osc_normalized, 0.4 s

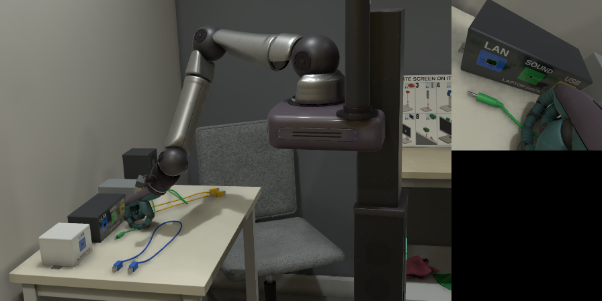R 556 59 -6, 3 9 -100, 98 -22 1, 0, tips 18 40 105, 19 52 107, 7 45 63, -10 43 56, -22 42 51. Base. Camera -226 1430 615, 34 -91 -25, -94 -33 -5

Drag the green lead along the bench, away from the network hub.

[-0.038, -0.188, 0.000, 0.004, 0.006, -0.094, 1.00, 0.000, 0.000, 0.000, 0.000, 0.000, 0.000, 0.000, 0.000, 0.000, 0.000, 0.000, 0.000, 0.000, 0.000, 0.000, 0.000, 0.000, 0.000]
